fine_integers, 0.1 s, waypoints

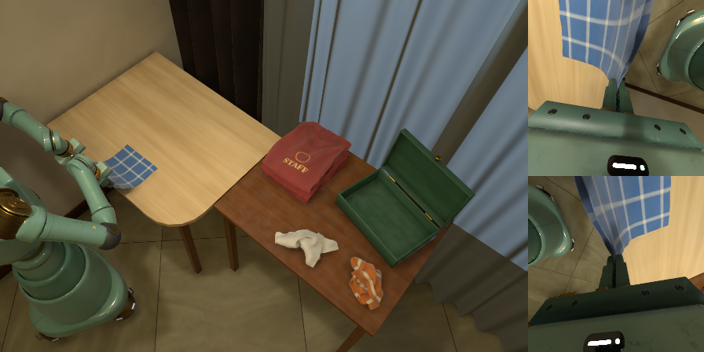R 378 -91 129, 30 1 -95, 95 0 30, 3. L 376 80 127, 30 0 -96, -96 0 -30, 3. Base. Camera 98 -1140 1615, 41 34 -84, 66 -75 2
37838,-9128,12895,20610,20608,3257,277,37629,8016,12711,-20589,20636,-3150,280,0,0,0

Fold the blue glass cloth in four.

38798,-9091,13435,21384,21444,1698,279,38664,8016,13302,-21503,21395,-1661,277,-60,5,-1
